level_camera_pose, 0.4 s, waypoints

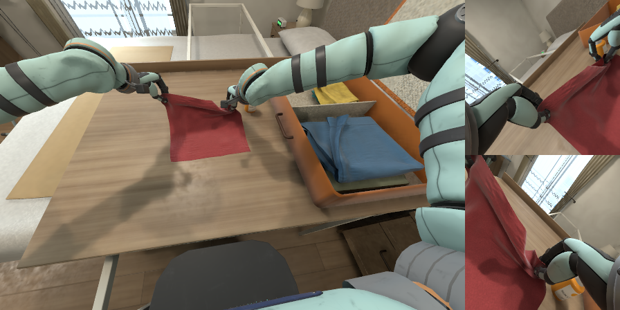R 5 372 442, -14 98 10, -25 -14 96, 0, tips 12 37 103, 18 44 105, 4 45 104. L -204 321 413, 19 98 10, -17 13 -98, 0, tips 13 -40 102, 18 -46 105, 4 -47 104. Base. Head -9 46. Camera 429, 2 84 55, 100 -3 0
R501593361486598510475486596000t500500500i500500500m500500500 L449580353519598510483513402000t500500500i500500500m500500500 B500500500 E500500

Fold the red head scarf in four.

Rt502511495i499492497m500496498 Lt502492496i499508496m499503499
